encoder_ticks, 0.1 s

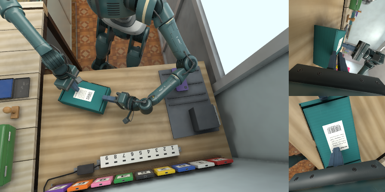R joints 107 8 -117 84 -71 57 -30, 496 35 85, 11 18 -98, 98 14 13, 0. L joints 31 56 -38 92 -48 59 8, 475 185 83, 16 -94 -28, 3 -28 96, 7. Torso joints 392. Base. Camera 633 396 836, -32 -6 -95, -42 90 9
3263,2143,721,3000,1235,2697,1705,0,2396,2683,1618,3096,1505,2724,2140,7,392,0,0,2048

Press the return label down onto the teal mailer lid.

3263,2144,716,3018,1226,2687,1724,0,2398,2682,1611,3093,1496,2726,2143,9,392,0,0,2048
